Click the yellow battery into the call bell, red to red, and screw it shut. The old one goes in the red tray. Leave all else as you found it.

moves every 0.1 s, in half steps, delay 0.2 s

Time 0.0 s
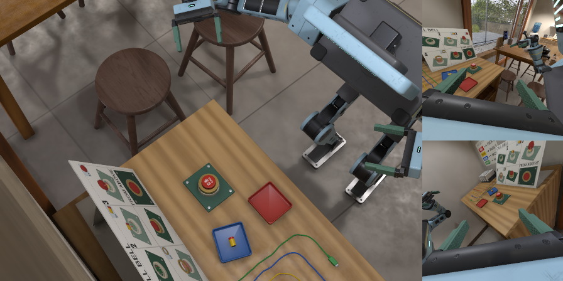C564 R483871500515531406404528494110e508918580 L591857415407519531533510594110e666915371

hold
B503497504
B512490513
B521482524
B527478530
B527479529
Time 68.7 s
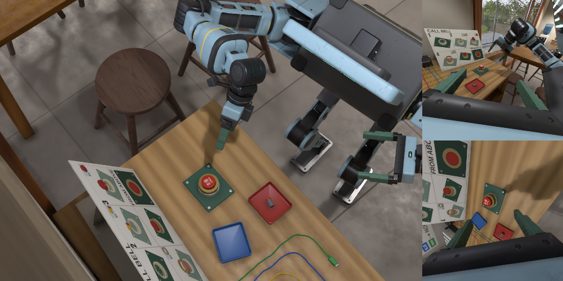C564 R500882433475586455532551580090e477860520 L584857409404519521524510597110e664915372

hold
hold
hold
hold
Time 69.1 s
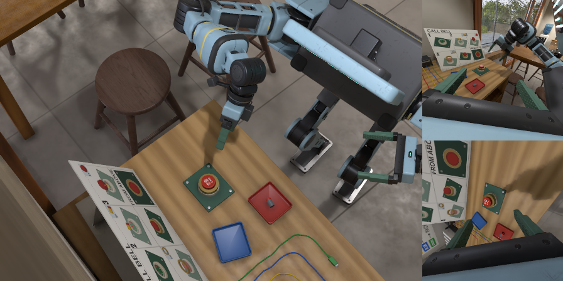C564 R500882433475586455532551580090e477860520 L584857409404519521524510597110e664915372

hold
hold
hold
hold
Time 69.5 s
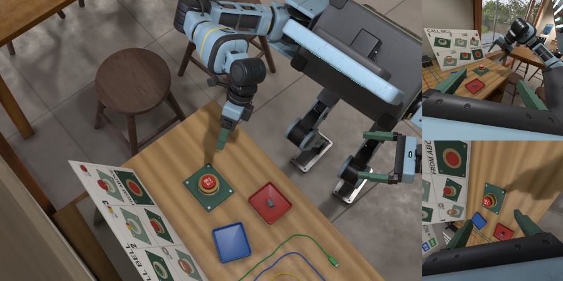C564 R500882433475586455532551580090e477860520 L584857409404519521524510597110e664915372

done
